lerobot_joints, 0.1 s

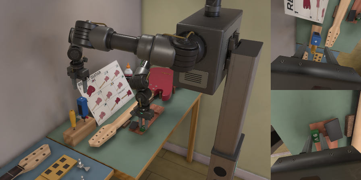R joints 64 -11 -120 80 -61 -21 -87, 347 38 33, 0 0 -100, 100 -1 0, 25. L joints 98 15 -119 67 -68 17 52, 635 210 286, 0 0 -100, -100 2 0, 60. Torso joints 939. Base. Camera -228 1084 951, 45 -75 -49, -86 -51 -1
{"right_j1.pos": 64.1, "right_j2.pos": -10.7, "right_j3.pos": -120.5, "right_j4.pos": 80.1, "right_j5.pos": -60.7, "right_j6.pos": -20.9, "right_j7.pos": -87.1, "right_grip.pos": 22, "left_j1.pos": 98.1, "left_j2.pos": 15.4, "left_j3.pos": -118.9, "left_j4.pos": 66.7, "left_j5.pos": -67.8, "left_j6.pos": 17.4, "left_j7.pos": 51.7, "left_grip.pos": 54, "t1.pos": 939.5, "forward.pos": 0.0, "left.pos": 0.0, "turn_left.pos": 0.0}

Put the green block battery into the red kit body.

{"right_j1.pos": 64.5, "right_j2.pos": -10.5, "right_j3.pos": -120.2, "right_j4.pos": 81.0, "right_j5.pos": -61.2, "right_j6.pos": -21.0, "right_j7.pos": -86.5, "right_grip.pos": 0, "left_j1.pos": 98.1, "left_j2.pos": 15.4, "left_j3.pos": -118.9, "left_j4.pos": 66.8, "left_j5.pos": -67.8, "left_j6.pos": 17.4, "left_j7.pos": 51.7, "left_grip.pos": 54, "t1.pos": 939.5, "forward.pos": 0.0, "left.pos": 0.0, "turn_left.pos": 0.0}
